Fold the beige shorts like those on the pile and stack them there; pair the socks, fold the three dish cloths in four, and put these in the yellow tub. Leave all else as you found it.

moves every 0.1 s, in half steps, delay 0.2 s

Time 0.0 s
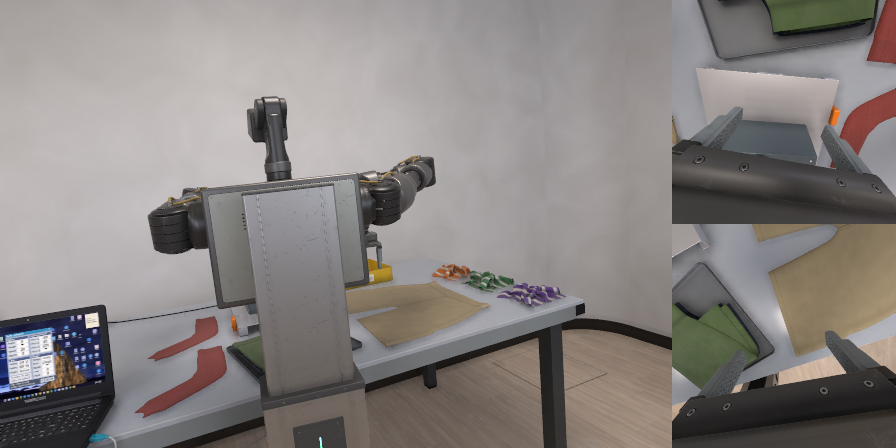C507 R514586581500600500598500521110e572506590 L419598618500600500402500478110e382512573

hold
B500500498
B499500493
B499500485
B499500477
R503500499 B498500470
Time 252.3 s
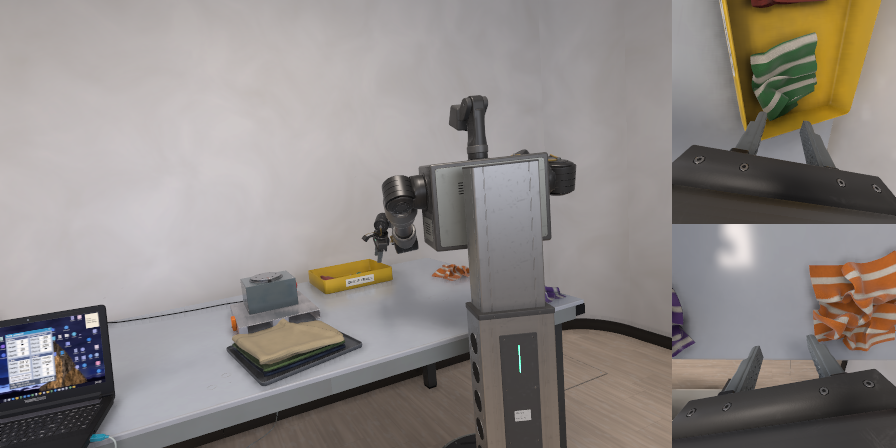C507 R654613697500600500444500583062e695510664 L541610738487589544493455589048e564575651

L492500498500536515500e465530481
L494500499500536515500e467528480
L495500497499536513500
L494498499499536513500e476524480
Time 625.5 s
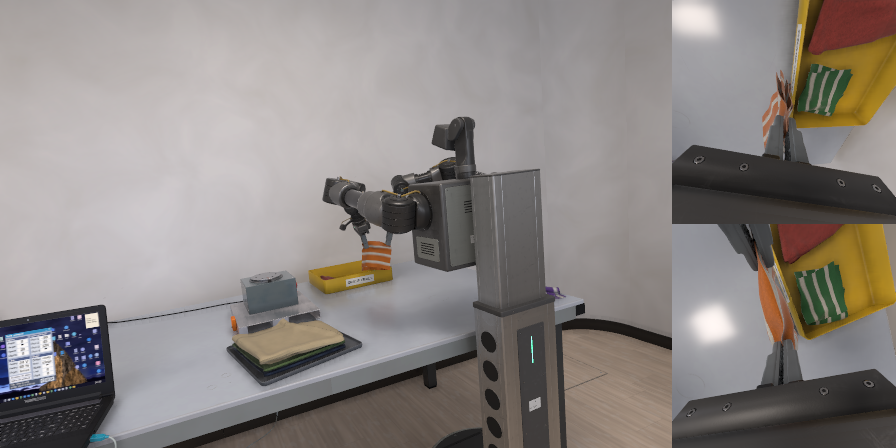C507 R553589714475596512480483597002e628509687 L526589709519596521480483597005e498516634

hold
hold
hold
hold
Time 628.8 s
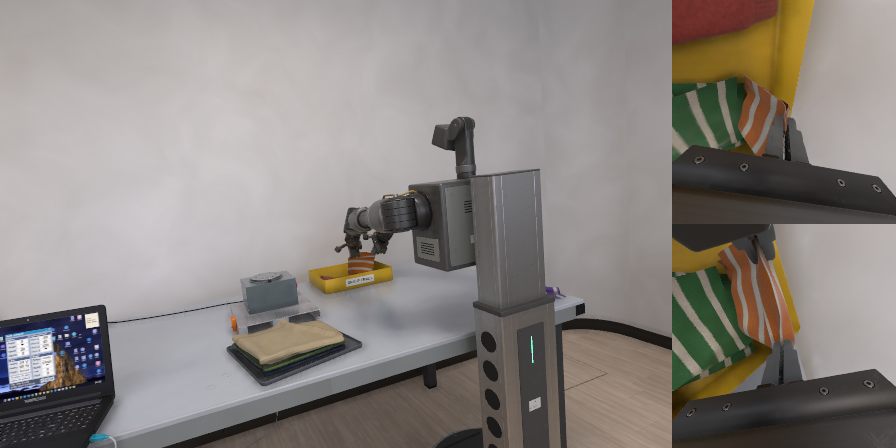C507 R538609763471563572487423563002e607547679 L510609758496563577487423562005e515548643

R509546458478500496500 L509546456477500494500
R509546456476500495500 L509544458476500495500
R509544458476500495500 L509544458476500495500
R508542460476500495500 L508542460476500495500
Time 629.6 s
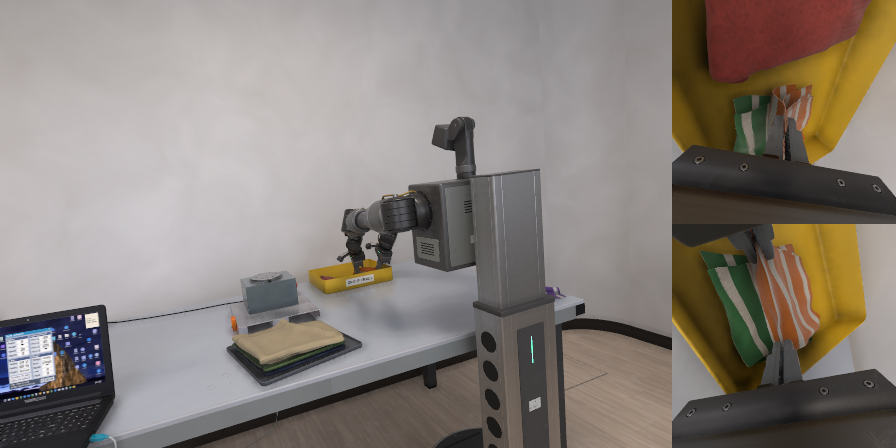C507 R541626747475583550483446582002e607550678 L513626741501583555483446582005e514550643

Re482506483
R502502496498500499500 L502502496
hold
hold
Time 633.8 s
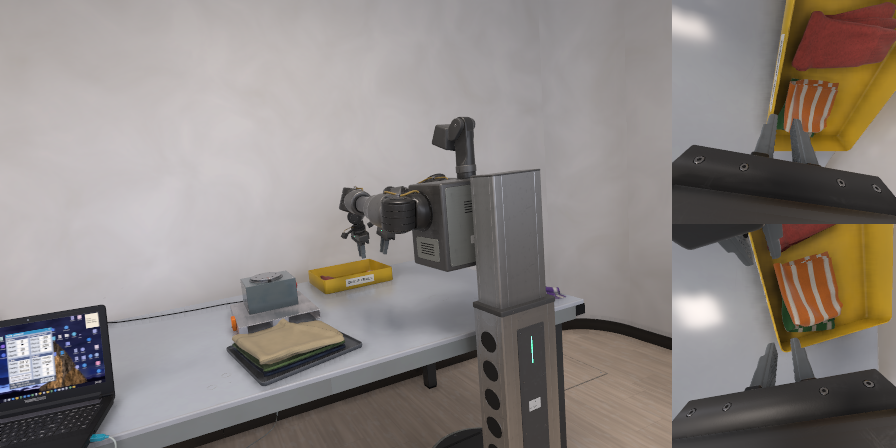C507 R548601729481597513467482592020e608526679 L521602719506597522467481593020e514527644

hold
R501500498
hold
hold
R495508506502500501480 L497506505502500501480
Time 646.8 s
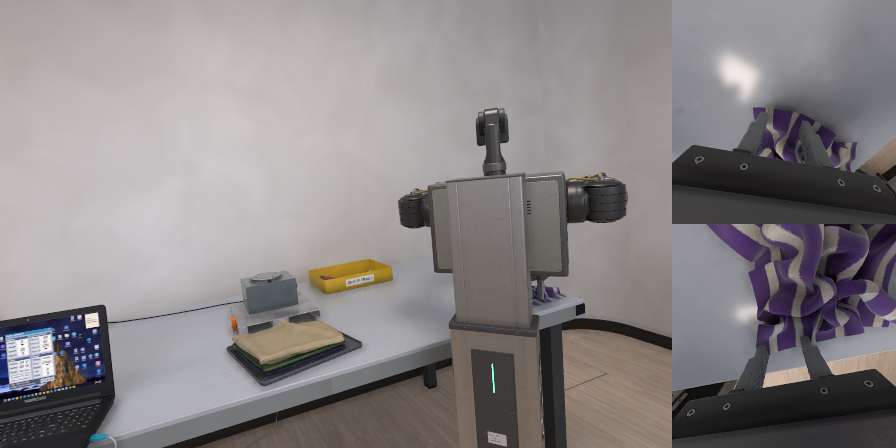C507 R670635599500600500594500535046e723538591 L656635636500600500578500562045e608535658

hold
hold
hold
R500502500 L500502500
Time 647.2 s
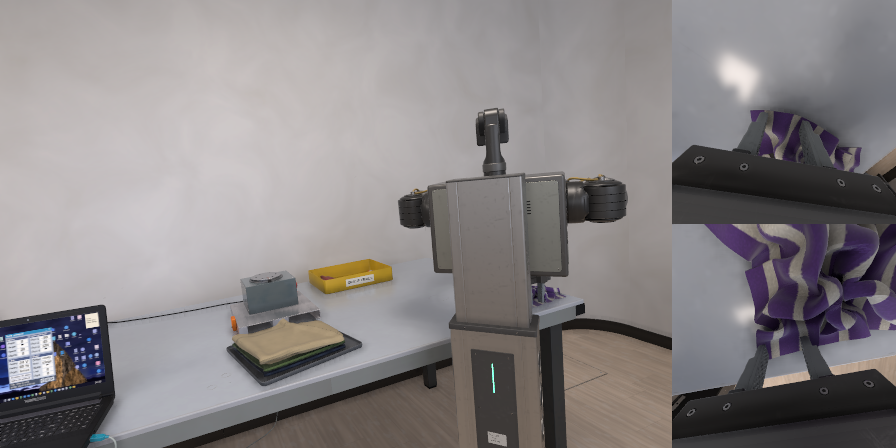C507 R670637599500600500594500535046e723540591 L656637636500600500578500562045e609536658

R500506500 L500506500
R498510499 L500510500
R498512499 L500512500
R500508500500500500497 L500512500
R500506500500500500509
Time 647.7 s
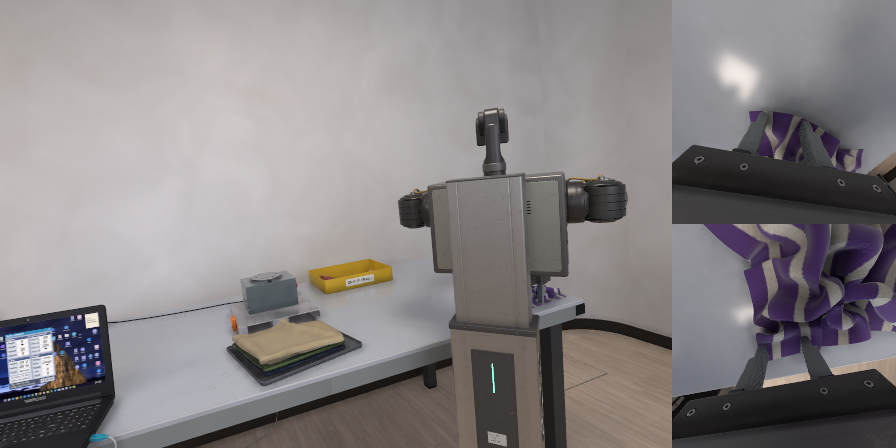C507 R670638599500600500594500535046e723541591 L656638636500600500578500562045e609537658

L500508500
hold
L500506500
R502504501
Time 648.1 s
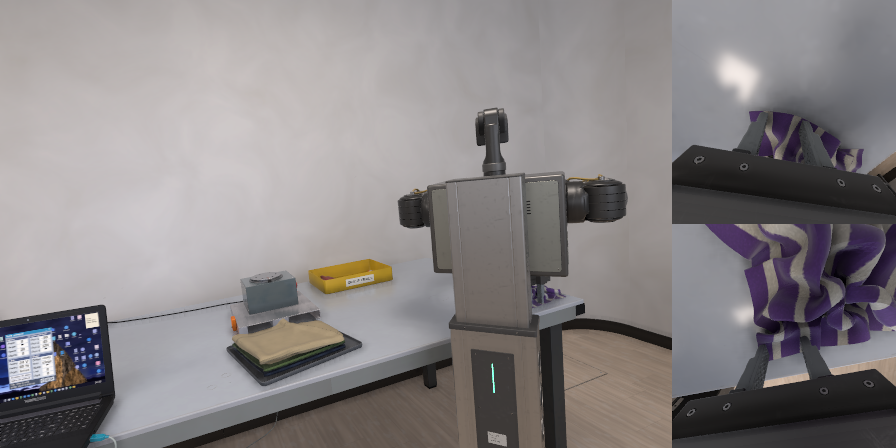C507 R670638599500600500594500535044e722541591 L656638636500600500578500562045e609537658

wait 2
R502504501500500500490 L500506500500500500490
R502504501500500500490 L500506500500500500490
R502506501500500500490 L500506500500500500490
R502506501500500500490
R500504500500500500490
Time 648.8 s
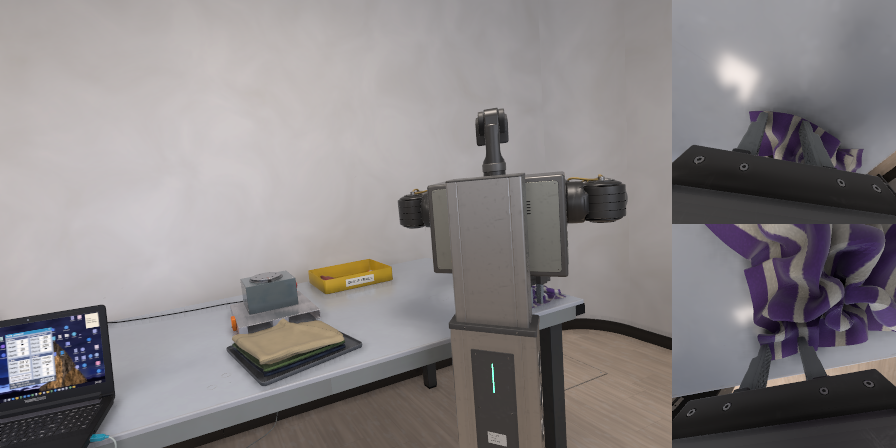C507 R670638599500600500594500535035e722541591 L656638636500600500578500562045e609537658

R500504500500500500490
R502506501500500500490 L500506500500500500490
R502506501500500500490 L500506500500500500490
R502504501499500502493 L500506500500500500490
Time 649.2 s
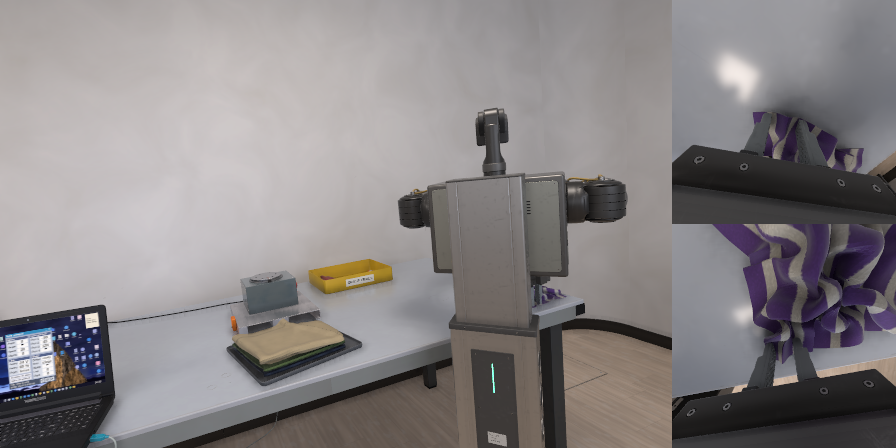C507 R670638599501600500594499535018e722541591 L656638636500600500578500562035e609537658

R502504501499500502493 L500506500500500500490
R502506501500500500495 L500506500500500500490
L500506500500500500492
L500506500500500500492
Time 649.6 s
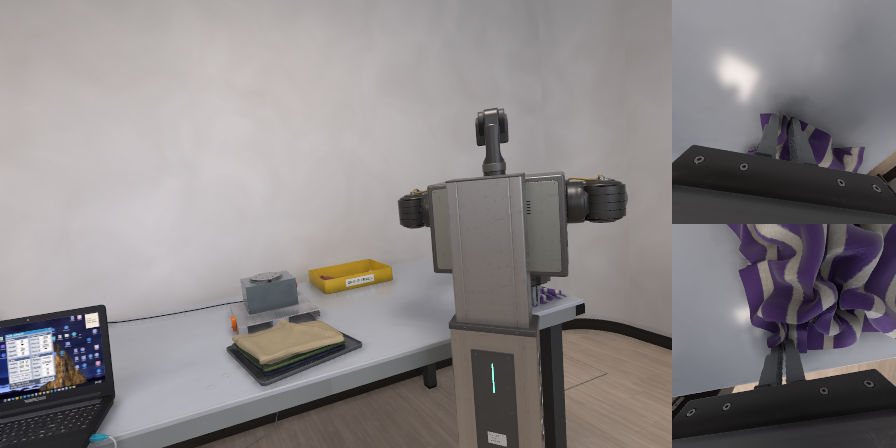C507 R670638599500600500594500535003e723541591 L656638636500600500578500562016e609537658

R500504500 L500506500500500500492
L500506500500500500494
hold
hold
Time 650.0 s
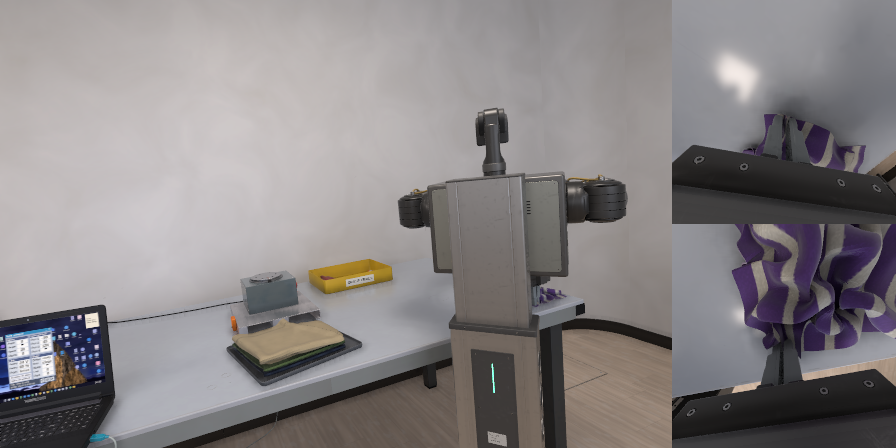C507 R670638599500600500593499535003e722541591 L656638636500600501578499562004e609537658

R502506501
hold
hold
R502504501
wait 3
R500506500
hold
hold
R502504501
hold
hold
R500506500
hold
hold
R502504501
hold
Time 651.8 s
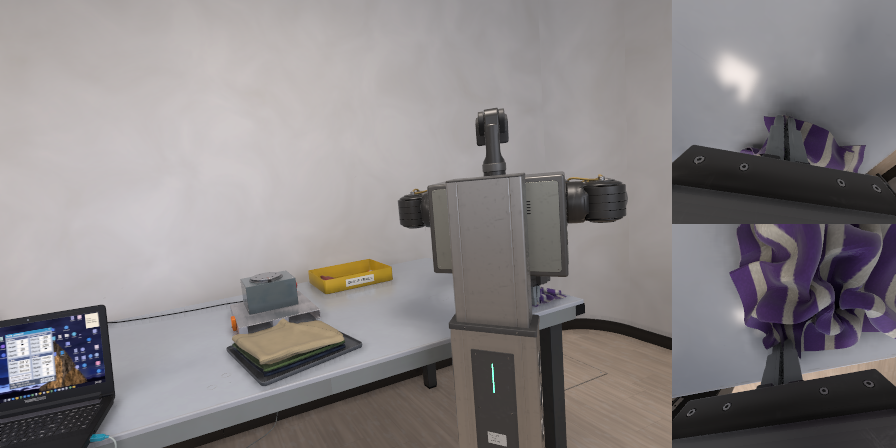C507 R670638599500600500593499536003e722541591 L656638636501600501578499562004e609537658

hold
R500506500
hold
hold
hold
R502504501
hold
hold
R500506500
hold
hold
hold
R502504501
hold
hold
R500506500
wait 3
R502504501
hold
hold
R500506500
hold
hold
R500490500 L499492502499500502500
R501472498 L499474502
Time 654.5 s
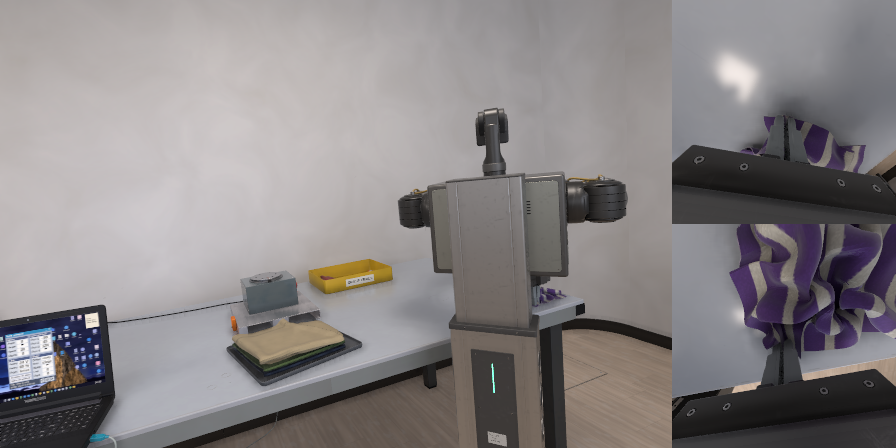C507 R670638599500600501593499535003e722541591 L656638636501600501578499562004e609537658

R503450499499500502500 L498450504
R502436496 L497436505
R504430500498496499500 L497428512498498499500
R510430502498494499500 L496430518497496501500
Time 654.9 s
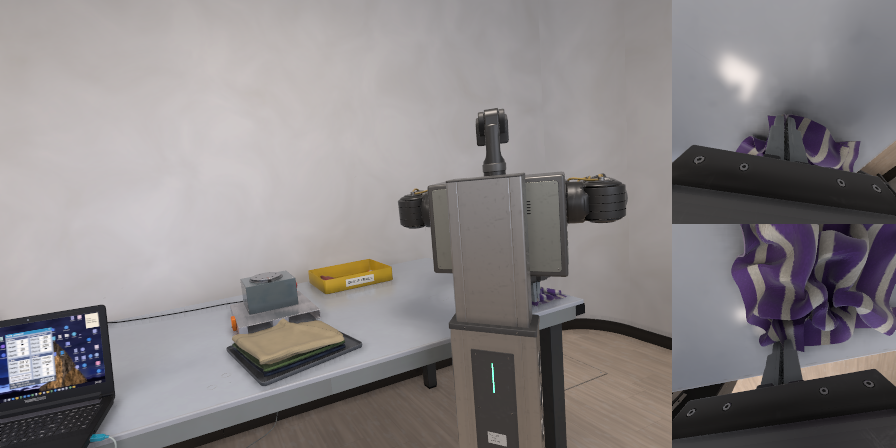C507 R670634599500600500593500535003e723537591 L656634636500600500578500562003e608534658

R515432507498492499500 L494432526499496502500e478446505
R518434508500492500500 L495436531500496500500e479444501
R522436510500490500500 L494436532500494500500e477450502
R523440513500488500500e518442475 L491438533500492500500
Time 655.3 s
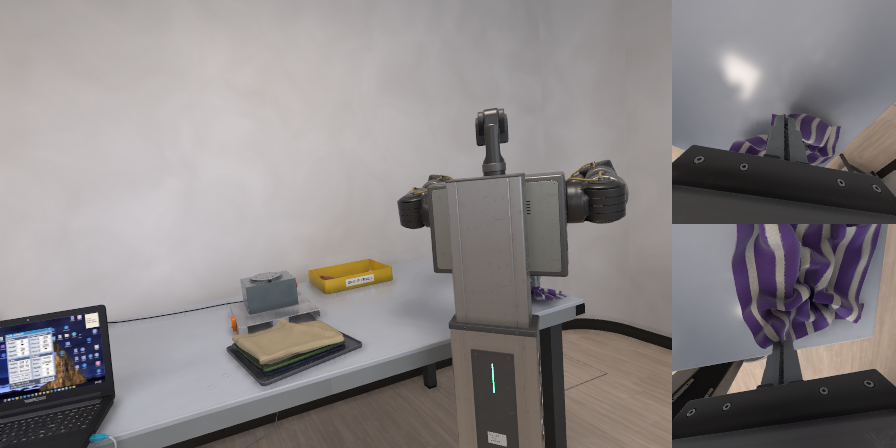C507 R672618600500600500592500539003e726523588 L655618640500600499577501564003e603521659

R525440523500484500500e508424473 L492440536500492500500
R528444531500484500500e504428473 L492444540500492500500
R530444540500482500500e506440474 L491444542499490502500
R531446543500482500500 L492446540499490502500e481456493
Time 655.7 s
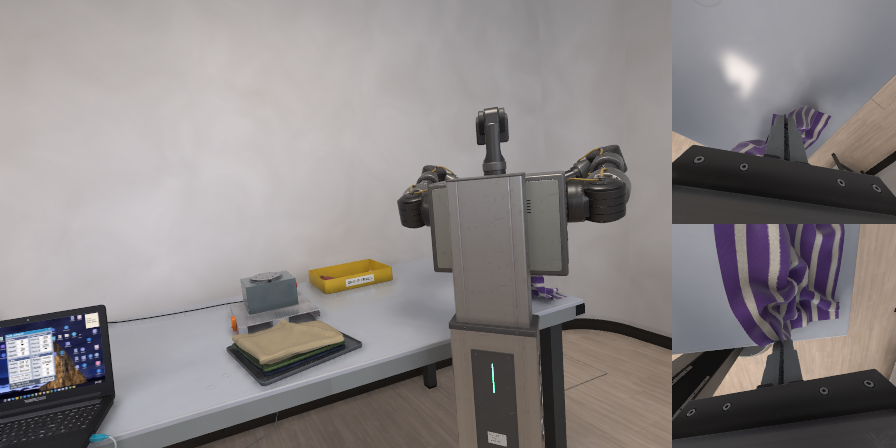C507 R676607602500600500589500546003e728513584 L653607646500600499574500568003e598514660

R533448544500482500500 L493448539500490500500e484448488
R531450543500482500500 L494450537502490501500
R530450545500482500500 L492450536502490501500
R530450545500482500500 L493450534500490500500
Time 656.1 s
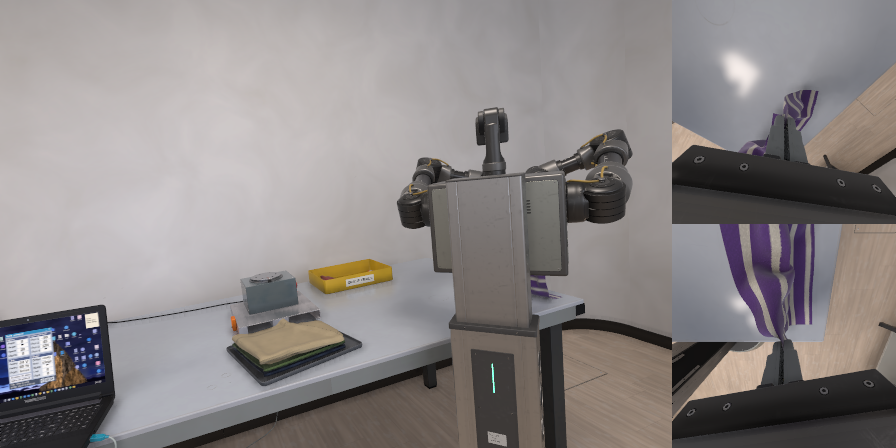C507 R682596611500600500582500557003e729503579 L652596655500600499569501572003e594505659

R529452547500482500500 L494450532500490500500
R528454548501480498500 L494452532500490500500e492462485
R529456551501480498500 L494456532500490500500e495458482
R528462553500482500500 L495462531500490500500e496466485
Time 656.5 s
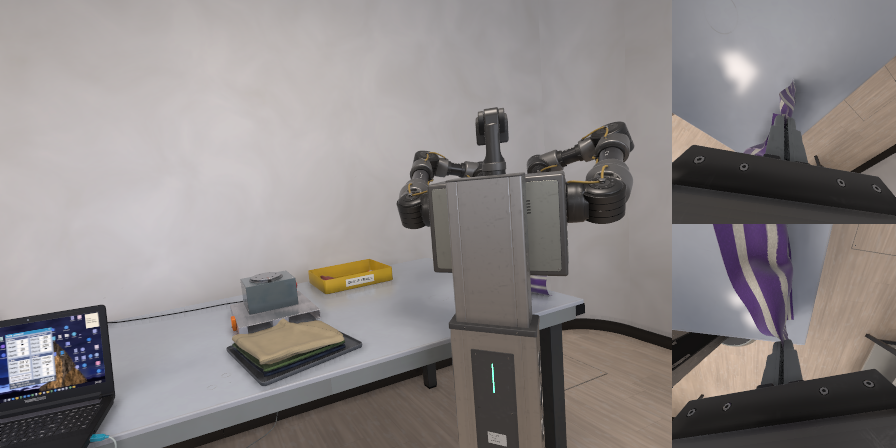C507 R689584621499600499573501568003e727495577 L650584663499600499563501578003e591497656

R529468556500480500500 L495470531500490500500
R528476559500480500500 L496476531502488501500
R529482562501478498500 L496480531502488501500
R528484564503478499500 L500482529500488500500
